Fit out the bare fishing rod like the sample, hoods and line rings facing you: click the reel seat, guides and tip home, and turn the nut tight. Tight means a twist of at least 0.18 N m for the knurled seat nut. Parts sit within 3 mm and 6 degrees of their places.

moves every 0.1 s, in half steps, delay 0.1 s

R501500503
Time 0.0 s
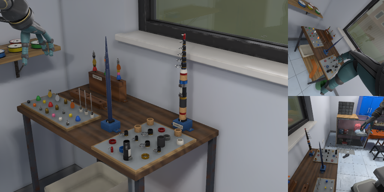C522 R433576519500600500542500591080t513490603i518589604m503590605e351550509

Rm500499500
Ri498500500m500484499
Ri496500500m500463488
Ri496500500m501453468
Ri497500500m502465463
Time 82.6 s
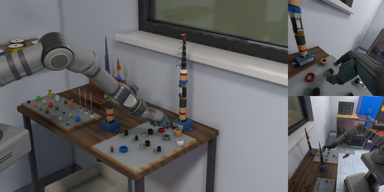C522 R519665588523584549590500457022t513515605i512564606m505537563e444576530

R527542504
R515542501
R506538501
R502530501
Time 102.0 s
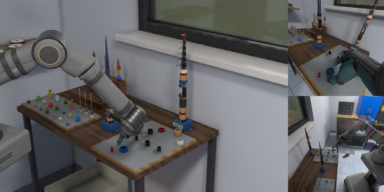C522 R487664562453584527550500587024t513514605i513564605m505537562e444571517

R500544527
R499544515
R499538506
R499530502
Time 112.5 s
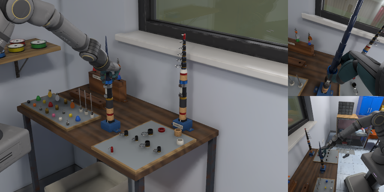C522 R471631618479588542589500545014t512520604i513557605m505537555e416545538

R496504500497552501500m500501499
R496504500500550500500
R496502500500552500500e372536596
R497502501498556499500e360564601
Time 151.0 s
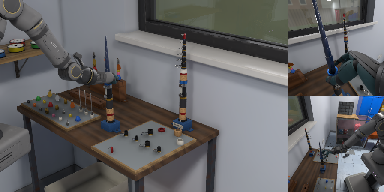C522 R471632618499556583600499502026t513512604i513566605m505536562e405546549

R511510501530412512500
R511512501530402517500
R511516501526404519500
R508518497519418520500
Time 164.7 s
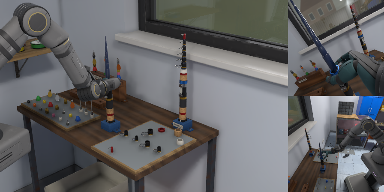C522 R470633620471529591595500530026t513513605i513566606m505537562e426556543

hold
hold
hold
hold
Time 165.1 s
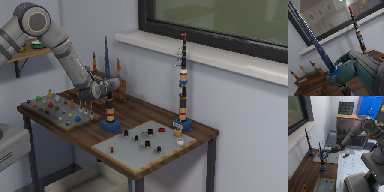C522 R471633618471529591595500530026t513513605i513566606m505537562e426556543

hold
R504500487
R509500473
R509496462494502499500
R508488461487504496500
R501476471470510492500
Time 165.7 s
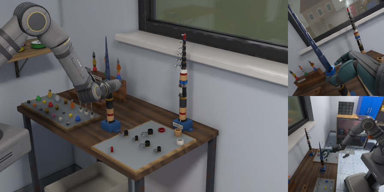C522 R472633615472530591595500530026t513513605i513566606m505537562e426555541

R493468481457514488500
R487462489449516486500
R486460489446516487500
R487462485453514491500
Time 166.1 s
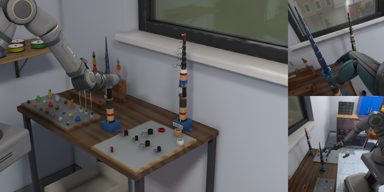C522 R472629611479547586597500524026t513513605i513566606m505537562e416545538

R492468480465512494500
R496478485479508497500
hold
hold
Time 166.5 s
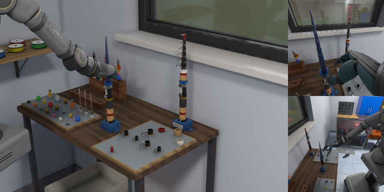C522 R470624607489570571599500516026t513513605i513566606m505537562e406538534

hold
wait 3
R502502501
hold
hold
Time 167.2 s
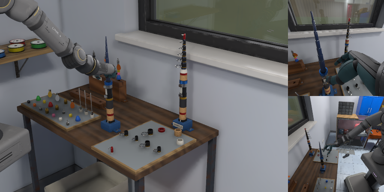C522 R470623607489570570599500515026t513513605i513566606m505537562e405538533

hold
R506494487
R512490475498504499500t500503500i500497500
R531498464498514499500t500506499i500495499
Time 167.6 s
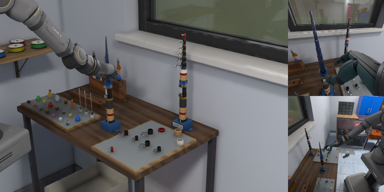C522 R470623606489571570599500515026t513513605i513566606m505537562e406538533

R550514462496522500500t501517497i501484497m500500498
R574534467496532500500t500501500i500499500m500499500
R592546471493538501500m500500501
R600556477493542501500
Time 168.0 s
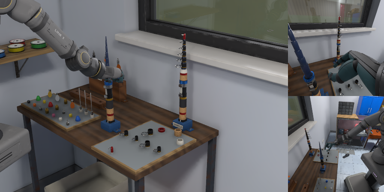C522 R480626600499572569600500501013t513521604i513558605m506536561e407538534

R604558483493542501500
R605560491494540499500t500498500
R605560493494538499500
R604562497494536499500
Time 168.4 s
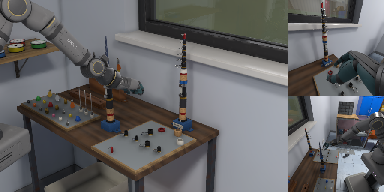C522 R496635596513574565598501479021t513516605i513562605m505537563e413547546

R605562500493534501500
R604566501495532502500
R600568504495528502500
R590572506496524500500
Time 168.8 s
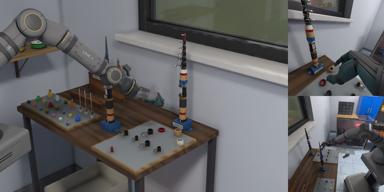C522 R515646595525577558592501460021t513516605i513563605m505537563e419563557

R576572508496516500500
R550566506497510501500
R528556502
R511536501
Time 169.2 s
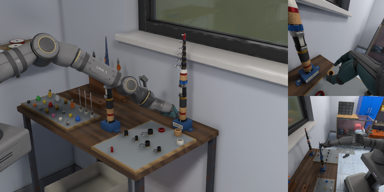C522 R529660596531579553586501449021t513516605i513563605m505537563e426584562

hold
hold
hold
R500500500
R502502501
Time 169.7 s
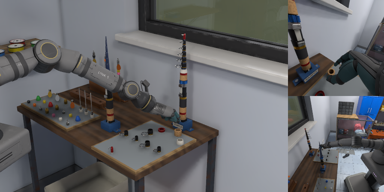C522 R530663596531579553586500449021t513516605i513563605m505537563e427589561

R517510502
R531522500499502497500
R534534499
R524544501
